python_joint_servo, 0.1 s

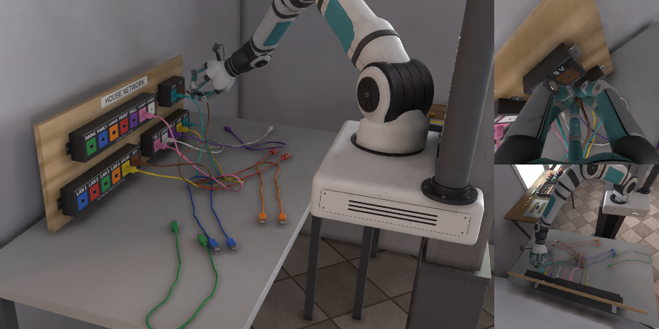R joints 47 54 79 85 35 65, 694 -474 185, 81 -3 -58, -58 2 -81, 9, tips 0 -11 142, 10 -4 142, 11 9 143, -11 8 143, -10 -4 142. Torso joints 731. Base. Camera -2 1071 707, 29 -86 -41, -94 -33 3
arm.servo_j([0.826, 0.934, 1.373, 1.489, 0.619, 1.138])
arm.gripper.move(0.009)
arm.move_thumb(0.000, -0.011, 0.142)
arm.move_index(0.010, -0.004, 0.142)
arm.move_middle(0.011, 0.009, 0.143)
arm.move_ring(-0.011, 0.008, 0.143)
arm.move_little(-0.010, -0.004, 0.142)
torso.move(0.731)
base.move(0.000, 0.000, 0.000)

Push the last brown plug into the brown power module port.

arm.servo_j([0.824, 0.939, 1.365, 1.486, 0.618, 1.142])
arm.gripper.move(0.006)
arm.move_thumb(0.000, 0.004, 0.132)
arm.move_index(-0.013, 0.004, 0.124)
arm.move_middle(-0.008, -0.011, 0.123)
arm.move_ring(0.008, -0.012, 0.123)
arm.move_little(0.013, 0.004, 0.124)
